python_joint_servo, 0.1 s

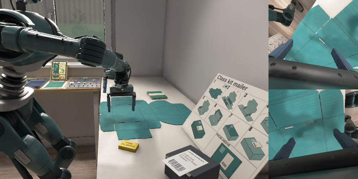R joints 83 24 -106 90 83 -72 -23, 462 -85 65, 0 -1 -100, -100 -1 0, 110. L joints 67 43 -82 97 89 -74 -12, 437 133 86, -13 -31 -94, 87 43 -26, 110. Torso joints 387. Base. Camera 369 -996 441, 16 94 -29, 99 -16 2
right.servo_j([1.452, 0.420, -1.853, 1.569, 1.457, -1.254, -0.394])
right.gripper.move(0.110)
left.servo_j([1.162, 0.752, -1.428, 1.693, 1.561, -1.296, -0.204])
left.gripper.move(0.110)
torso.move(0.387)
base.move(0.000, 0.000, 0.000)

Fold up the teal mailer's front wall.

right.servo_j([1.451, 0.420, -1.854, 1.569, 1.456, -1.252, -0.394])
left.servo_j([1.267, 0.650, -1.580, 1.665, 1.519, -1.268, -0.273])
